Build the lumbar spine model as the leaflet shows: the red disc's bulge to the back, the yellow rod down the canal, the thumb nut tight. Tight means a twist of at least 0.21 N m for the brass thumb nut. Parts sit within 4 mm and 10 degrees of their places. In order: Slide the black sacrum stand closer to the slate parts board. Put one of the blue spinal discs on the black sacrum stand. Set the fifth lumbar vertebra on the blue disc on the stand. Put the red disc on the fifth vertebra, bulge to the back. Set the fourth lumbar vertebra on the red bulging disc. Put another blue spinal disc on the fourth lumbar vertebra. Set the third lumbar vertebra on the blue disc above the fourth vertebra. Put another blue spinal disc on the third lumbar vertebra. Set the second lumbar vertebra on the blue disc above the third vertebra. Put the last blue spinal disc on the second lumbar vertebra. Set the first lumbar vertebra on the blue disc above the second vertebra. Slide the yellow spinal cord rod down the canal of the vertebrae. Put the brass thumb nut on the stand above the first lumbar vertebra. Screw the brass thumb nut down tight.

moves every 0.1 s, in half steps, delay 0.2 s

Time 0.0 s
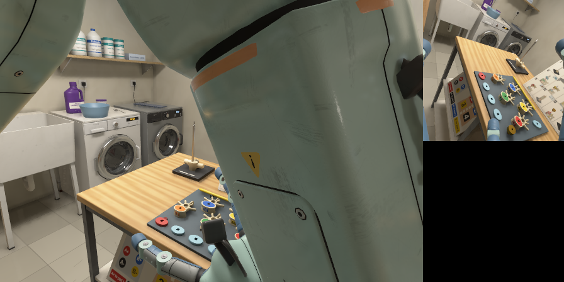C517 R493552322450507586586501550142t500418647i571541647m429541647e481472282

hold
R501492502
R502478503e501478497
R501464504502500499500e507462493
R501462504e511456488
R501478502e509468489
R498492494498500501500e504486492
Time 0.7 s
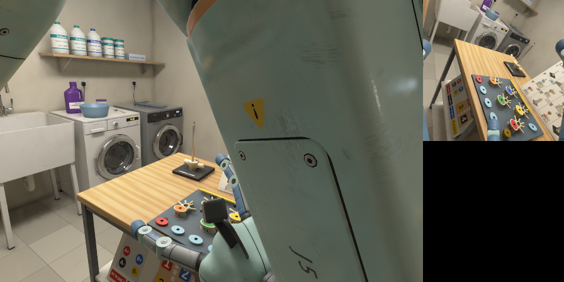C517 R493545323450507586586499550142t500418647i571541647m429541647e480468281

hold
hold
hold
hold
hold
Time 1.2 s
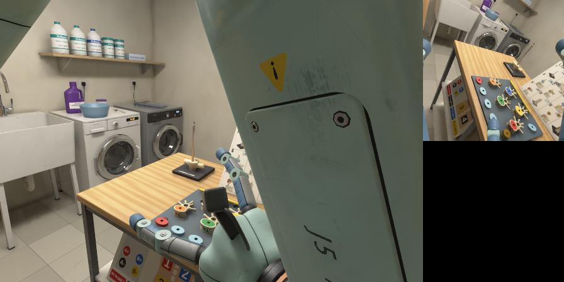C517 R493544322450507586586500550142t500418647i571541647m429541647e482464280

B501502500
B503505500
B506508500
B509512500
B511516500
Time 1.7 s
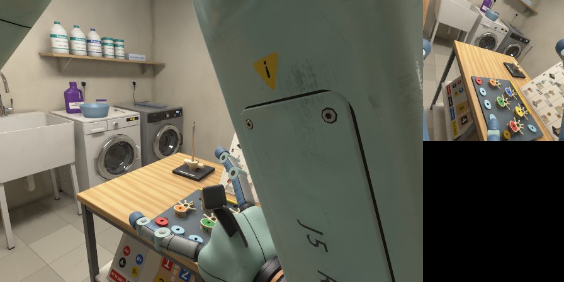C517 R493544323450507586586500550142t500418647i571541647m429541647e481464280

B513520500
B515523500
B517525500
B519528500
B520530500
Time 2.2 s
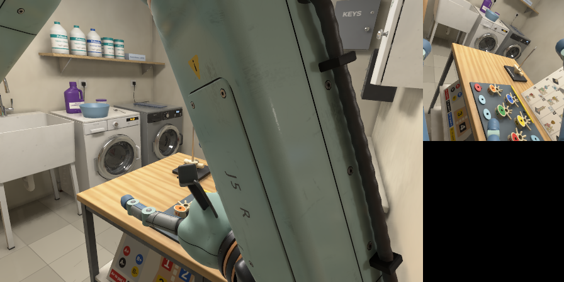C517 R486544334450507586586500550142t500418647i571541647m429541647e475464290

B522533500
B523535500
B524536500
B525537500
B526538501
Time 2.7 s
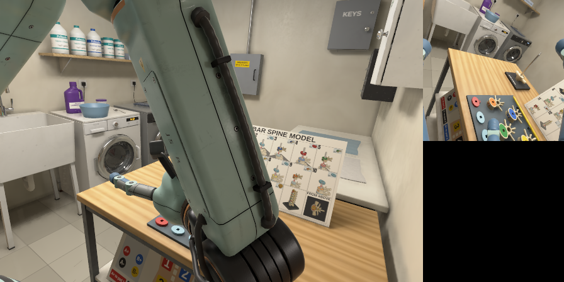C517 R474544351450507586586500550142t500418647i571541647m429541647e464464307

B526539501
B526539500
B526538500
B525538500
B525537500
